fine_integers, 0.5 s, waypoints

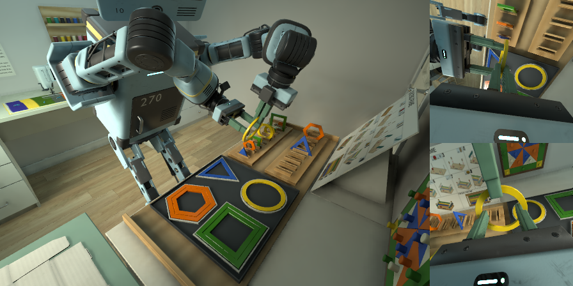R 505 51 965, 94 0 -34, 1 -100 1, 56. L 528 51 1005, -34 -1 -94, 94 0 -34, 6. Base. Camera 790 -460 1253, -56 65 -51, 76 65 -1
50454,5070,96535,25661,154,18059,5582,52789,5096,100531,-20342,-20363,3684,555,0,0,0

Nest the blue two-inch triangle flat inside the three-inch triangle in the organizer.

50477,5001,96174,25747,94,18070,6002,52997,5196,101059,-20369,-20301,3685,1955,-1,-1,0
